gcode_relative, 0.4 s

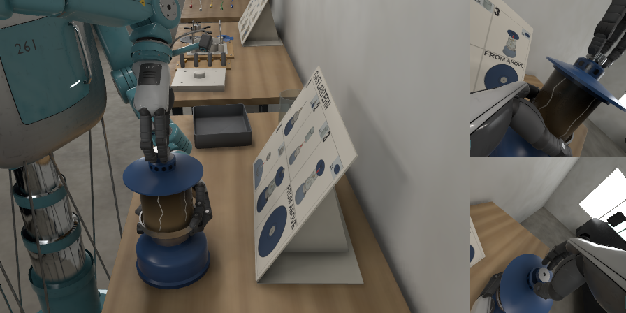R 465 -117 250, 0 0 -100, 36 -93 0, 37, tips 15 21 124, 24 73 125, 6 73 125. L 464 -118 106, 0 -97 -26, -100 -1 0, 94, tips 16 10 123, 23 -103 124, 5 -96 126. Base. Camera 858 -667 608, -37 79 -49, 91 42 -2

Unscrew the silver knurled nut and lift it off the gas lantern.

T1 G91 G1 X-0.1 Y0.8 Z0.0 A0.4 B0.2 C-0.2 S32.5
T1 M100 (thumb) -0.2 3.4 0.0
T1 M100 (index) 0.0 -4.6 0.0
T1 M100 (middle) 0.0 -4.0 0.1
T2 G91 G1 X0.0 Y0.0 Z0.0 A0.0 B0.0 C0.0 S79.1
